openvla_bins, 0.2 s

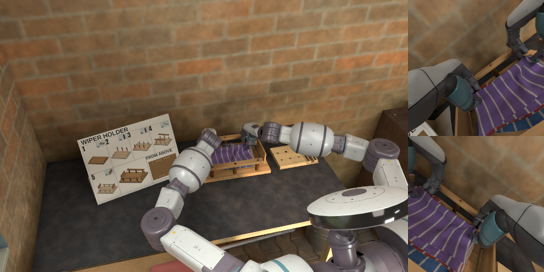R 215 35 1820, -9 60 79, -35 -76 54, 21, tips 21 38 153, 29 79 154, 6 79 155. L 28 62 1785, -3 60 80, 8 80 -59, 21, tips 21 -37 153, 30 -79 155, 6 -79 155. Base. Camera 1261, -1 -77 -63

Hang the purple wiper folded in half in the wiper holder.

128 123 123 128 128 128 46 128 128 128 128 128 128 128 128 128 128 123 123 128 128 128 47 128 128 128 128 128 128 128 128 128 128 128 128
